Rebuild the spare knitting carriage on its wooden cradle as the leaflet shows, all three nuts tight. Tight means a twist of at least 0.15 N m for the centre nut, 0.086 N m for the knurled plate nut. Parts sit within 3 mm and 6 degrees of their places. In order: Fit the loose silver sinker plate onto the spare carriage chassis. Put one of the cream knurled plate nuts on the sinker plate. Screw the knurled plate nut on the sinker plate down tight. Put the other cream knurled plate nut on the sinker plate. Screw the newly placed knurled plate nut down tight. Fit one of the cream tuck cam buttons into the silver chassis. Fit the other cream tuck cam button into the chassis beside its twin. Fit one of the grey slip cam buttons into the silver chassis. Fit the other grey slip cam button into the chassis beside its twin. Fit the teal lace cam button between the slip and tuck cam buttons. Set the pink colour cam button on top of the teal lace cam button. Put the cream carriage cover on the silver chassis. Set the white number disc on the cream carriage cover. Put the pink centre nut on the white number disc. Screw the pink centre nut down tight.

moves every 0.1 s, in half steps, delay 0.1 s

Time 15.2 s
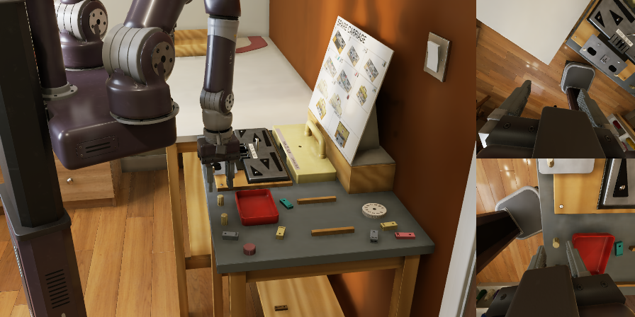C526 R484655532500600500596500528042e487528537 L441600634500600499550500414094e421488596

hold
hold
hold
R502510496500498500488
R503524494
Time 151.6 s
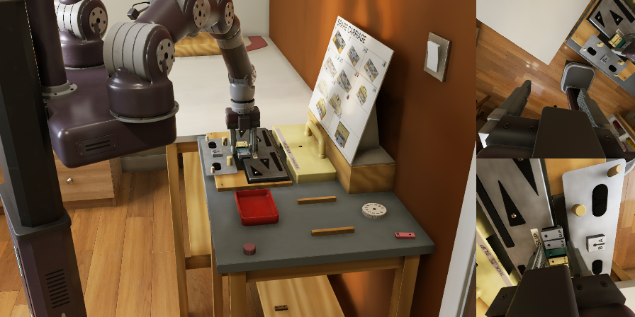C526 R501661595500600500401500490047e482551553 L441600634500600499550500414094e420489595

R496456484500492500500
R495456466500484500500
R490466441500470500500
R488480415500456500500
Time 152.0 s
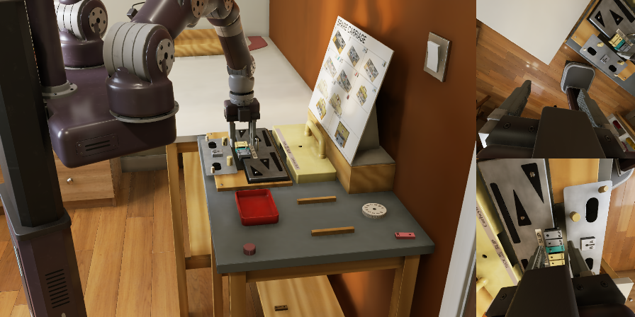C526 R500653591500600500402500481047e482542552 L441600634500600499550500414094e420489595

R484490391500442500500
R482496375498434500500
R487500369498430500500
R498500372498428500500
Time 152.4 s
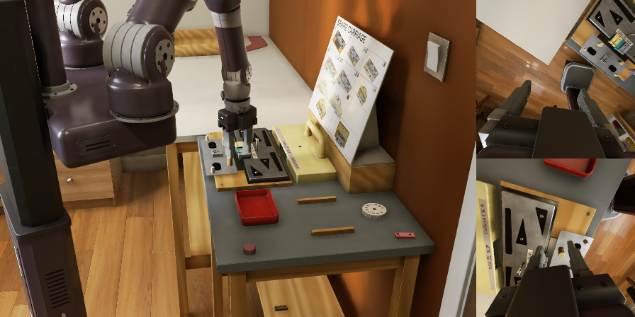C526 R496651568500600500418500442047e483530545 L441600634500600499550500414094e420489595

R519500380498426500500
R542500390498424500500
R567500401498426500500e573494449 Le500502500
R592500415498426500500e583498440
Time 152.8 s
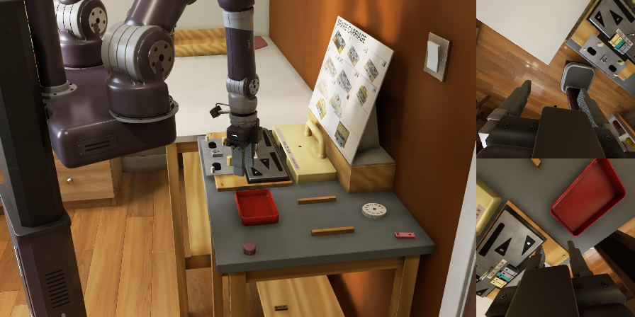C526 R501651544500600500459500409047e491525535 L441600634500600499550500414094e420489595

R607500423498428500500e580506432
R616500429500428498500e571510427 Le502498500
R616498431500430498500
R618498432498430498500
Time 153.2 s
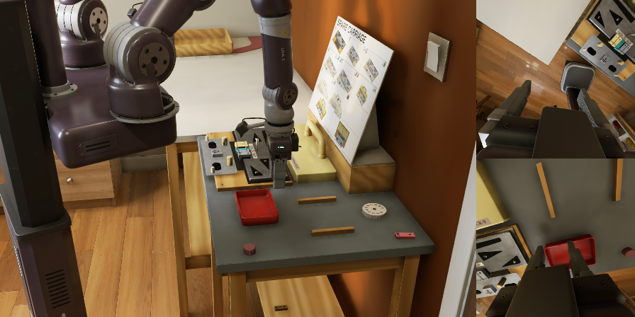C526 R523651529500600501510501401047e507525522 L441599634500600499550500414094e420489595

R618500432498428498500
R618500430498428498500
R618498432498430498500
R618498432498430498500
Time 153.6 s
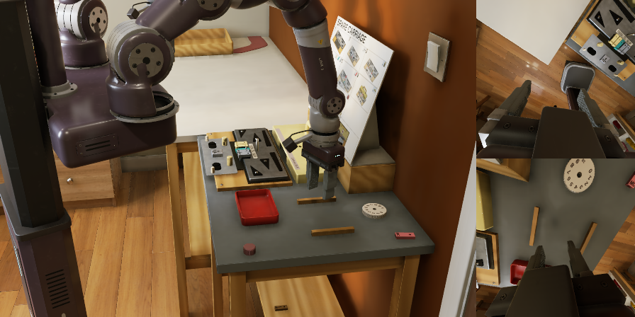C526 R547651515499600500558501418047e518529507 L441600634500600499550500414094e420489595

R618498432498430498500
R616498433500430498500
R612498435500432498500
R601498442500438496500
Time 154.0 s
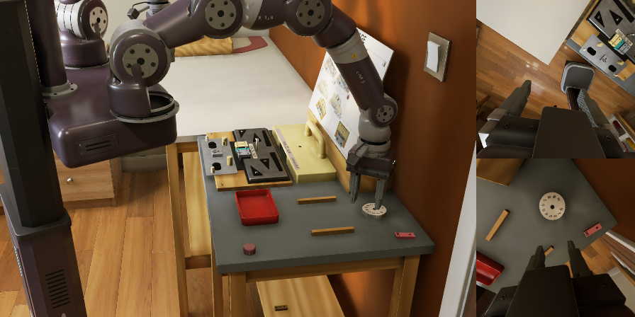C526 R571651501499600501590502456047e526538496 L441599634500600500550500414094e420489595

R586504452498448496500
R569510461498460498500
R546516474500474498500
R523520486500486498500
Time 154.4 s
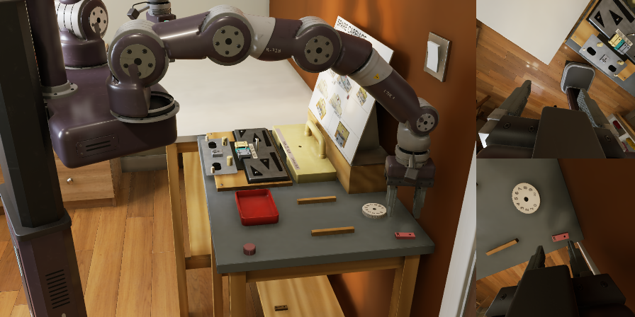C526 R587653492499600500599501489047e531553489 L441599634500600500550500414094e420489595

R507518493500494498500
hold
hold
R498500500500500498500
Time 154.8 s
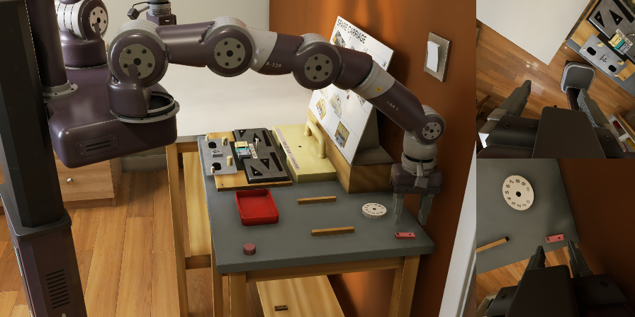C526 R589656491499600500600501494047e531561487 L441599634500600500550500414094e420489595

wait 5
R498496500
hold
hold
hold
